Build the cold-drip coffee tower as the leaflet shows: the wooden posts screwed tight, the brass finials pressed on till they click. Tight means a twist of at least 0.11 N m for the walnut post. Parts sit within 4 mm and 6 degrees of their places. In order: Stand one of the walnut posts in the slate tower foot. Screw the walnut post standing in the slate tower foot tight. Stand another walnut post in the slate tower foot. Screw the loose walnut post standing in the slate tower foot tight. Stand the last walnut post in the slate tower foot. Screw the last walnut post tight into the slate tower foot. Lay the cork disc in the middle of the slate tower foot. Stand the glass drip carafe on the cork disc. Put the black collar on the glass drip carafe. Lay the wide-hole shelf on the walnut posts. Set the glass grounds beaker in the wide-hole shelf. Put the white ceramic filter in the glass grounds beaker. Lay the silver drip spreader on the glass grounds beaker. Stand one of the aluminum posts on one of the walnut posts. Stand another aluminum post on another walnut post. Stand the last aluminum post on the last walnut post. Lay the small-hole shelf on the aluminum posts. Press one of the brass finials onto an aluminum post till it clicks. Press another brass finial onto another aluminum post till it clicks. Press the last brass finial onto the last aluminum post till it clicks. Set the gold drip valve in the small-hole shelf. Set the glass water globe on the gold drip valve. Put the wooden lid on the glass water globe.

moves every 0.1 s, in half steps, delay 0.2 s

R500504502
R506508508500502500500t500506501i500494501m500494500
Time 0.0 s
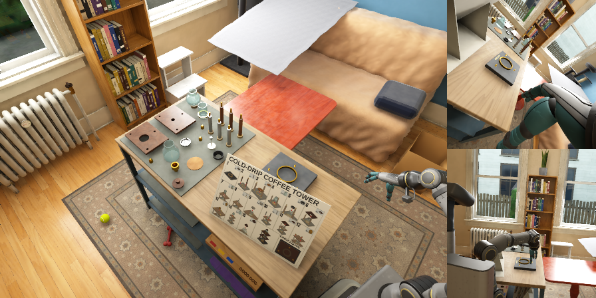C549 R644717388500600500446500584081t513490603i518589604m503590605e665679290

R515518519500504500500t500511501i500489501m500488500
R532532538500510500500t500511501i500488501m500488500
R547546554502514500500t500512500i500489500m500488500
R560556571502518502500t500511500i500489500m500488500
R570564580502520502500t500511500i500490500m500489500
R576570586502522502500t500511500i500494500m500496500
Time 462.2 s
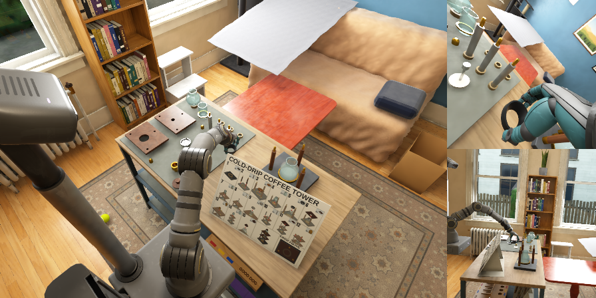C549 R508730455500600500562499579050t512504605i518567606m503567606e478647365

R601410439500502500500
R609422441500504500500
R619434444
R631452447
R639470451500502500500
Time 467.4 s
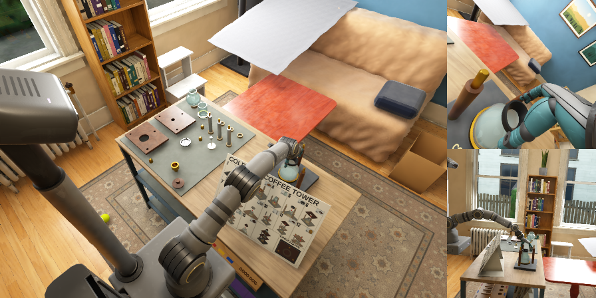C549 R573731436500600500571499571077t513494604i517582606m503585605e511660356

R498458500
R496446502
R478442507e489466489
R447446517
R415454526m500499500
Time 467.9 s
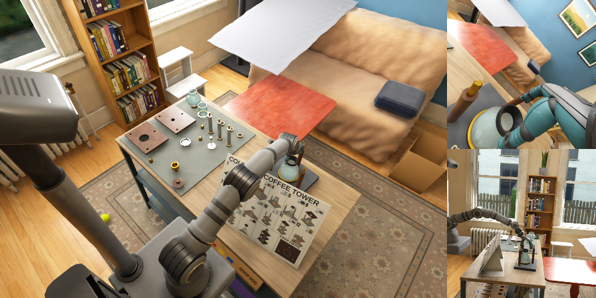C549 R572723436501600500571499571078t513494604i517582606m503586605e509657355

R388464534500498500500
R374480540
R370498541
R368516541
R370532541498498502500
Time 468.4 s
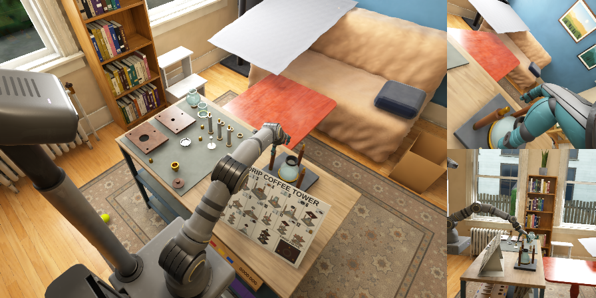C549 R551716443501600501570499571078t513494604i517582606m503586605e499647357

R370542541
R372550542
R372552542500498500500
R372552540
R370550537
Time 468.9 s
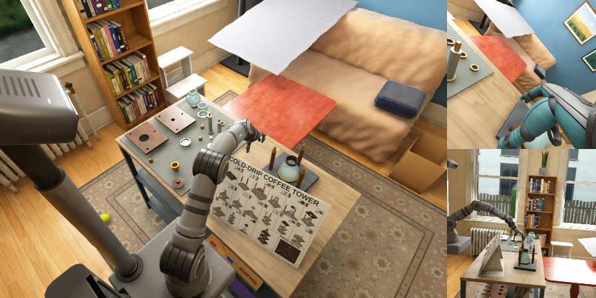C549 R526724452500600500569500572078t513494604i517582606m503586605e485647363

R370550535
R370550535
R370550533500498500500
R376550532
R386544528
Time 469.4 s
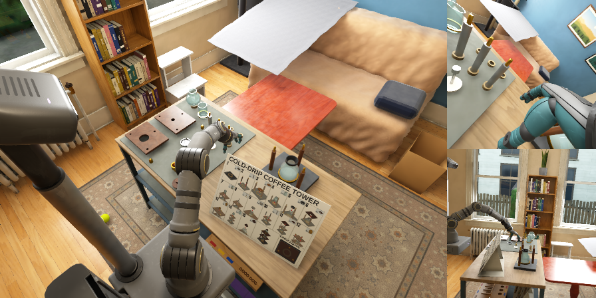C549 R500733459500600500569500572078t513494604i517583606m503586605e472652369

R409536521
R433528515
R459518510
R480512505
R492504502
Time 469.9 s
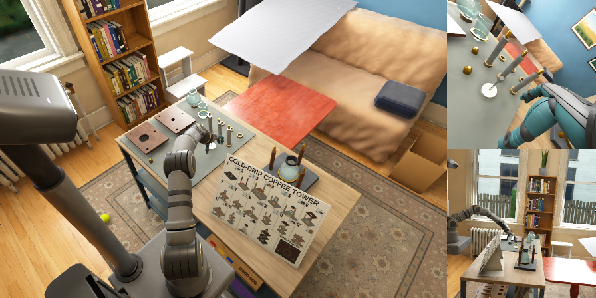C549 R482740463501600499569500573078t513494604i517583606m503586605e463659372

hold
hold
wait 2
B498505500
B495515500
B490527500
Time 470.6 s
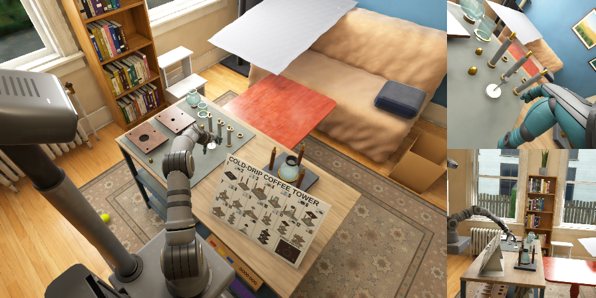C549 R481741464500600500568500573078t513494604i517583606m503586605e462660373

B486537500
B483546499
B481554499
B479560500
B477565500
